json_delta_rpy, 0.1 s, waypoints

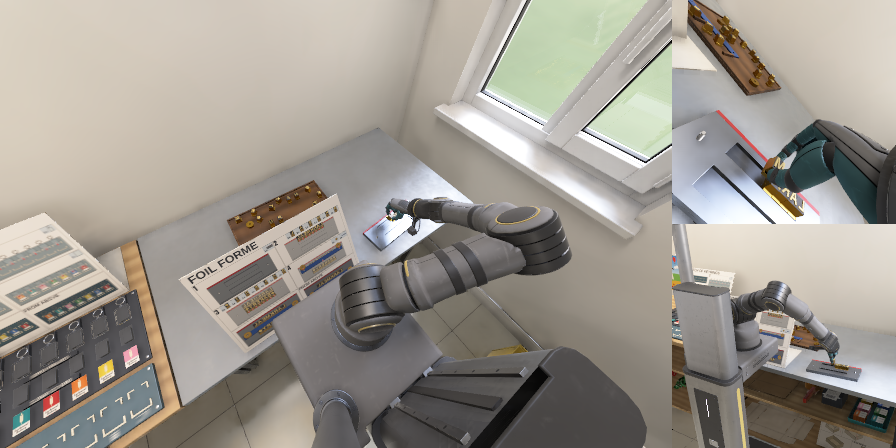R 286 -324 53, 16 1 -99, 98 9 16, 5, tips 13 27 105, 13 53 105, 6 37 57. Base. Head -34 58. Camera -4 119 766, 44 -30 -84, -57 -82 0

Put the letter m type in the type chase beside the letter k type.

{"arm": {"position": {"x": -1.3, "y": -1.8, "z": -10.0}, "rotation": {"roll": 0.3, "pitch": -0.5, "yaw": -0.8}, "grip": 0.00, "thumb": {"thumb_x": 0.3, "thumb_y": 5.4, "thumb_z": -1.5}, "index": {"index_x": 0.7, "index_y": -5.4, "index_z": -1.5}, "middle": {"middle_x": -0.1, "middle_y": 0.0, "middle_z": -0.2}}}
